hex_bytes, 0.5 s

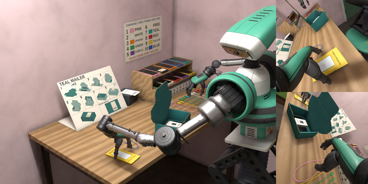R 340 790 1882, -12 99 8, -97 -10 -21, 63, tips 15 8 124, 24 85 125, 7 86 125, -10 40 66, -21 39 59. L -93 890 1399, 1 100 -1, -56 -1 -83, 96, tips 15 12 123, 24 -106 124, 7 -106 125, -10 -40 66, -21 -39 60. Base. Camera 921, -1 38 93, 100 2 0

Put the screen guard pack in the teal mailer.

8008008008008008005A28008008008008008008008008008008008008008008008037FF8CB80080080000A800800800800800800800800800800800800800800800800800800
